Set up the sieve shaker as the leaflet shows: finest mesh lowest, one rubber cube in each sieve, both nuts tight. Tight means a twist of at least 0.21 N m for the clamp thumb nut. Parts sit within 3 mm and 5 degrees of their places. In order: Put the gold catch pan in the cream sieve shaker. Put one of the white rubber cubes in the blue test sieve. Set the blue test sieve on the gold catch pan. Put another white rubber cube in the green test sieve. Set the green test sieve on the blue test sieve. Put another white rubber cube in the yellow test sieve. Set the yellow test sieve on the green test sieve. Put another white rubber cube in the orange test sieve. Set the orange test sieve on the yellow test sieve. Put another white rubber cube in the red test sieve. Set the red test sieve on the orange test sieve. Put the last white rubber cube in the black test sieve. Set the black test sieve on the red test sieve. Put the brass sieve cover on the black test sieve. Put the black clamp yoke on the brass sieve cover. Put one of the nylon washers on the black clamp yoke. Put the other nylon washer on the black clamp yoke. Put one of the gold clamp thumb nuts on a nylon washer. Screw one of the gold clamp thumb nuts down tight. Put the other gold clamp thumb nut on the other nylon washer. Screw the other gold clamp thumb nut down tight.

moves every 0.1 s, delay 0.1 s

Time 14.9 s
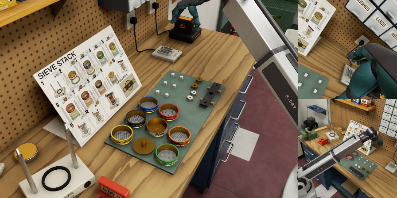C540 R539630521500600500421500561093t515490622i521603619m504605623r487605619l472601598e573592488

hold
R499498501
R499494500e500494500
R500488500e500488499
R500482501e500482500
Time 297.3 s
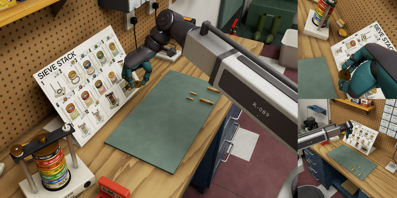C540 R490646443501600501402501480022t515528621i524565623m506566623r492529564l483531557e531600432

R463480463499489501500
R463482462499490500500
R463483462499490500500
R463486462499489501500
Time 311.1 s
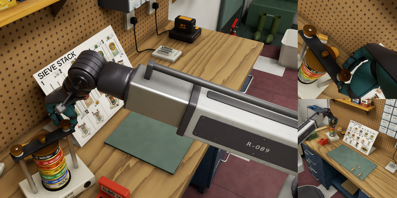C540 R444640391502600500410502543032t515523622i524570623m506571623r492529571l483530562e492595372

R500499502498438501500r500501503
R500499502498438501500r500501503l500502505
R500499502498442501500t500501500i500499500m500498500r500501505l500501507
R500499502498465501500t500504500i500496500m500494500
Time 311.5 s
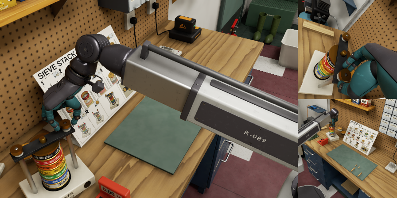C540 R444640390501600501414501448031t515524622i524570623m506571623r492531576l482532567e487594396

R500499502498489500500t500504500
R501500501498503500500t500504500i500496500
R500500501499510500500t500502499i499500500m500499499
R500500501500529500500t501506498i500498499m500496498r500499497l500500499
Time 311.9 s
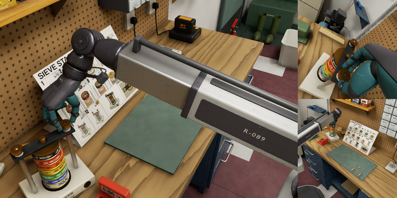C540 R444640391500600500416500445026t514526622i524567623m506567623r492531578l482532570e487595398

R500500501500549499500t502510497i499496499m500494497r500499496l501499496
R501500500501559500500t502512497l502499496
R500499501501562500500i499496499r500499496l502499496
R500499501501562500500t503510497r500499496l502500496
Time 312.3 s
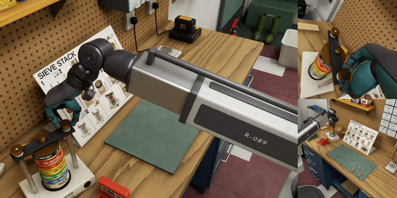C540 R444640391501600499402502519023t514528621i523567623m506566622r492530575l483531566e494595381

R499499501502562500500i500495499m499494498r500499496l501499496
R499499501502562500500r500499496l501499496
R499499502502562500500r500499496l500500497
R499499502502562500500
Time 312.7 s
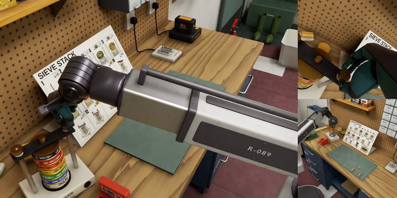C540 R444640391500600498444502583023t515528621i524566622m506565622r492529571l484530561e488595367

R499499502502563499500t502511497m500495499r500499496l500500498
R499499502501562499500
R499499502501558499500t502508498i499497499m500497499l500500499
R500499502501536499500t501503499i500499500m500499499r500501500
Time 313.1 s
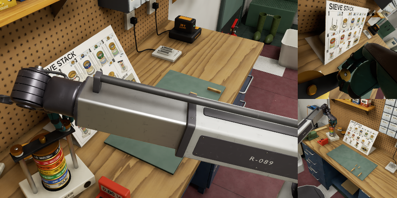C540 R444640391499600499537501593023t514527621i524566622m506565623r492528568l483530558e462594360

R500499502500511498500t501500500i500501500m500500499r500501502l500500501
R500499502500497499500t501499500m500500499
R500499502500490499500i500501500m500501500r500500501
R500500502500471500500t501499500i500502500
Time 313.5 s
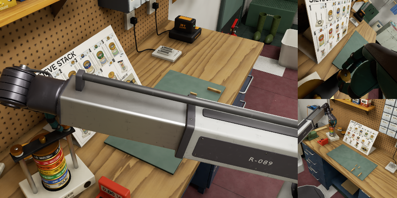C540 R444640391500600500542500591026t514525622i524567622m506566622r492529569l483530559e460594360

R499500501499451500500i500501500m500501500
R500499501499441500500m500501500
R501500501500439501500
R501500501500438501500
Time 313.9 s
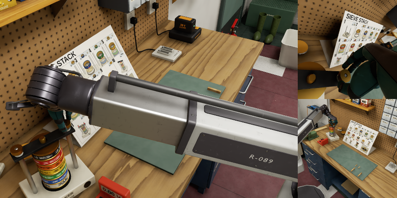C540 R444640391501600499466501594028t515524622i524568622m505567622r492529569l483530559e480595362

R501500501499437501500
R500499501499437501500i500501500m500502500r500501503l500500502
R500499501498438502500i500502500m500503500l499501507
R500500501498438502500r499502506
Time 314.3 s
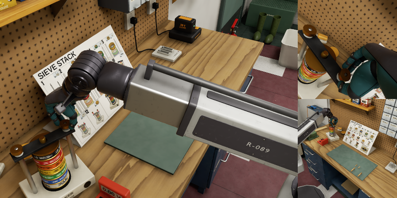C540 R444640391502600500409502542029t515524622i524568622m505568622r492529571l483530560e492595372

R500500502498438502500i500502501m501502501r499501505l499502507
R501499502498438501500r499501503l500502505
R501499502498443501500t500501500i500501500m501500500r500501503l500502505
R500499502498465501500t500504501i500497500m500496500l500501503
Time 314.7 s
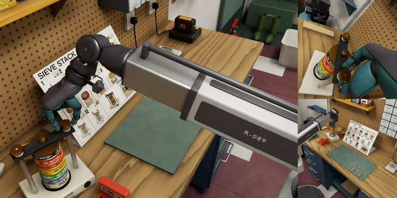C540 R444640390500600501414501448031t515525622i524571623m506571623r491531577l482532569e487595396

R500499502498489500500i500494500m500495500
Rt500504500
Ri500499500m500500499
Rt501507498i499498499m500498499r500499497l501500499
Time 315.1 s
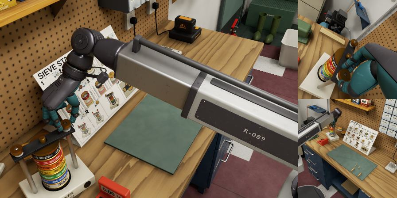C540 R444640391500600500420500440025t515527622i524567623m506567623r492532578l482532570e486595399

Rt502512496i499496498m500496498r500499496l501499496
Ri499495498m500495498l502499496
Rt501512496i499494498m500494498r500499496l502499496
R499500500500511500500i499494499r500499496l501499496
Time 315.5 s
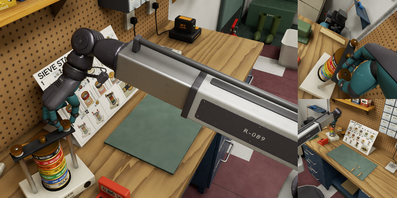C540 R444640391500600500420500440023t515528622i524566622m506567622r492531575l483531566e486595399

R499500500500532500500r500499496l501499496
R499500500501548500500r500499496l501499496
R499500501501553501500t502513496r500499496l501500496
R499499501501554501500
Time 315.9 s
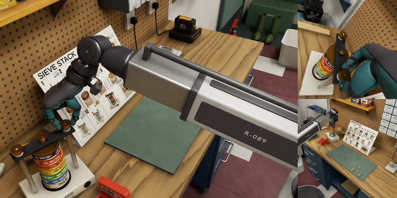C540 R444640391501600500401501484023t514528622i523565622m507566622r492529571l484530561e491595391

R499499501501555501500t503513497r500499496
R499500501501554500500r500499496l500500498
R499500501501554500500
R499500502501555500500t504513496r500500496l500501499
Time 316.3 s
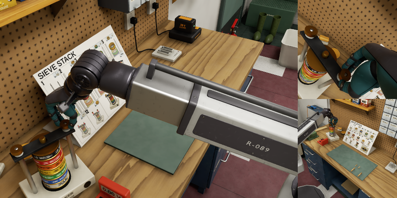C540 R444640391500600499425501566023t513528622i524565623m507566622r492528567l484530557e490595369

R499499502501555500500
R499499502501555500500
R499500502501554499500
R500500502501554499500
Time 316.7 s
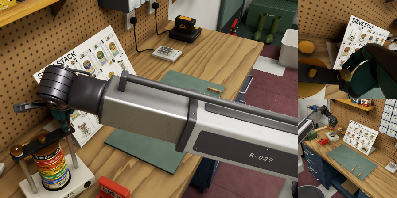C540 R444640391499600499483501599023t514528622i524566623m507566622r492528565l483531557e479595361

R500500502501555499500
R500499502501542499500t501506498i500497499m500497499
Rt499500500i500499500m500501500r500500501l500499500
R500499502500501499500t500499500i500501500r500500501l500499500
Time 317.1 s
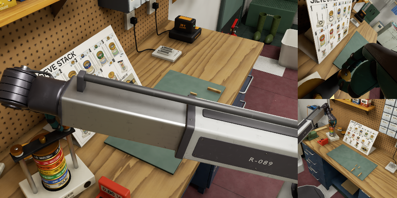C540 R444640391499600500547500588024t514528622i524566623m507567622r492528565l483531557e459594360

R500499502500494499500r500500499l500501500
R500500502499481499500t501499500i500501500m500501500r500500499l500501500
R499500502499460500500i500501500
R500500501500445500500t500498500i500502500m500502500
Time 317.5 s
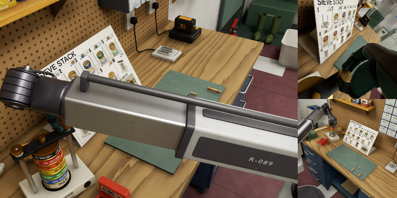C540 R444640391500600499519501598027t514526622i524567623m507568622r492528565l483531556e466594359

R501500500500439501500
R501500500500438501500m500501500
R501500501499437501500t500499500i500501500r500500503l500500502
R500499501499438501500i500501500m500501500r500500505l500500506
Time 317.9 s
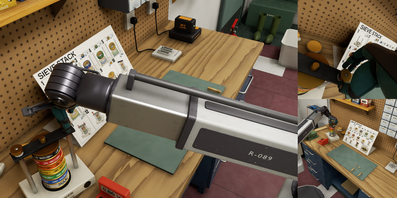C540 R444640390502600500437501577030t514524622i524569623m507570622r492528566l483531557e487595366

R500499501499438502500t501500500i500502500r499502509l499500510
R500499501499438502500r499502508l499501508
R501500502499438502500r500501503l500500504
R501500502498437501500r500501503l500501502
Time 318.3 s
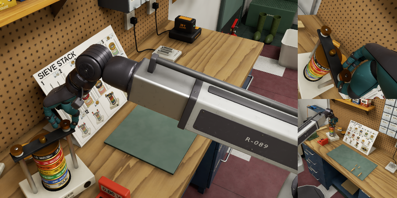C540 R444640390501600501400501499032t515524622i524571623m507571622r492530575l482532566e493595384

R500499502498437501500r500501503l500501505
R500499502498452501500t500504500i500499500m500497500
R500499502t500505500i500497500m500496500
R500500502499497500500t500501500
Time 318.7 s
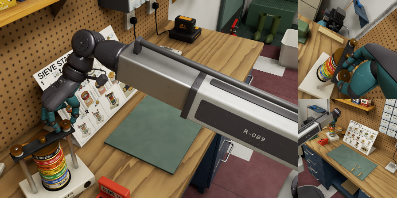C540 R444640390499600500421500439029t515525622i524570623m507569622r492531578l482533570e486595399

R500500501499505500500t500499499i500497500m500496500l500500501
R500500501499519499500i500497500
R500500501500541499500i500497500
R500500501500556500500t500503500i500501500m499500500
